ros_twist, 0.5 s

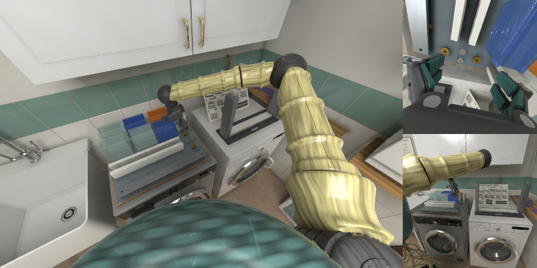R 725 30 1027, 15 -17 -97, 92 37 8, 104. Base. Head -8 48. Camera 128 -11 1591, 66 -9 -75, -14 -99 0

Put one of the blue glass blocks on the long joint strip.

twist: {linear: {x: 0.094, y: 0.190, z: 0.021}, angular: {x: -0.10, y: 0.12, z: -0.02}}
gripper: {position: 0.104}
cmd_vel: {linear: {x: 0.000, y: 0.000}, angular: {z: 0.000}}
head: {pan: 0.00, tilt: 0.00}
